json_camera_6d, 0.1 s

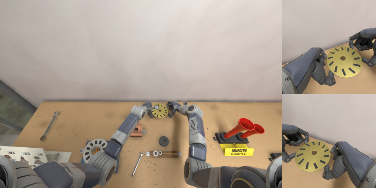R 198 131 847, -44 58 68, -2 -77 64, 29, tips 16 16 107, 16 78 107, 7 43 74, -10 40 66, -21 39 59. L 86 134 847, 44 58 69, 0 76 -65, 30, tips 16 -16 107, 16 -78 107, 7 -43 74, -10 -40 66, -22 -39 60. Base. Head 0 50. Camera 810, 0 -64 -77
{"right": {"position": [0.198, 0.131, 0.847], "rotation": [-0.897, -0.272, -0.348, -0.017, -0.767, 0.642], "gripper": 0.029, "thumb": [0.016, 0.016, 0.107], "index": [0.016, 0.078, 0.107], "middle": [0.007, 0.043, 0.074], "ring": [-0.010, 0.040, 0.066], "little": [-0.021, 0.039, 0.059]}, "left": {"position": [0.086, 0.134, 0.847], "rotation": [0.899, -0.287, -0.332, 0.005, 0.764, -0.646], "gripper": 0.030, "thumb": [0.016, -0.016, 0.107], "index": [0.016, -0.078, 0.107], "middle": [0.007, -0.043, 0.074], "ring": [-0.010, -0.040, 0.066], "little": [-0.022, -0.039, 0.060]}, "base": [0.000, 0.000, 0.000], "head": [0.001, 0.872]}

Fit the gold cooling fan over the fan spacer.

{"right": {"position": [0.193, 0.131, 0.847], "rotation": [-0.896, -0.277, -0.347, -0.013, -0.765, 0.644], "gripper": 0.030, "thumb": [0.023, 0.014, 0.106], "index": [0.016, 0.078, 0.107], "middle": [0.007, 0.043, 0.074], "ring": [-0.010, 0.040, 0.066], "little": [-0.021, 0.039, 0.060]}, "left": {"position": [0.091, 0.134, 0.846], "rotation": [0.898, -0.286, -0.333, 0.006, 0.766, -0.643], "gripper": 0.030, "thumb": [0.022, -0.014, 0.107], "index": [0.017, -0.077, 0.107], "middle": [0.007, -0.043, 0.074], "ring": [-0.010, -0.041, 0.065], "little": [-0.021, -0.039, 0.060]}, "base": [-0.005, 0.007, 0.000], "head": [0.001, 0.871]}
